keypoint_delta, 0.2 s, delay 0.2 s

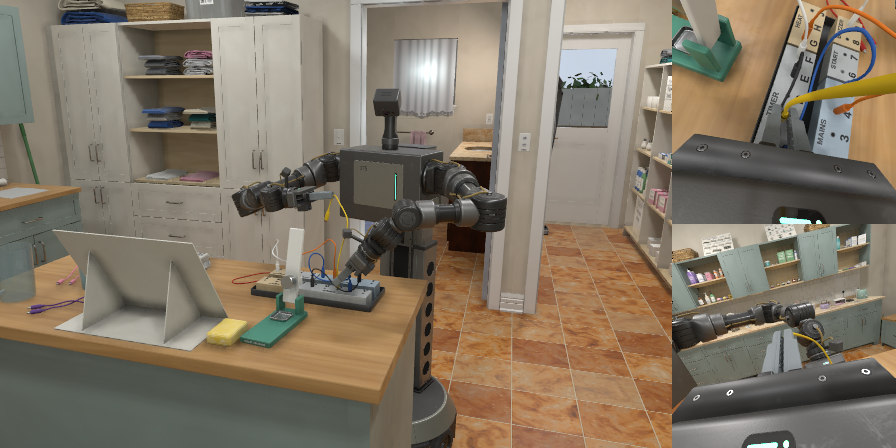R -21 325 1609, 88 -14 -45, -45 0 -89, 3. L 4 560 1495, -66 73 17, 26 1 97, 10. Base. Camera 631, 0 25 97, 100 0 0

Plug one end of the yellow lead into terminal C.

R499501499503500503498500495 L501513499497499491503500511 B500500500
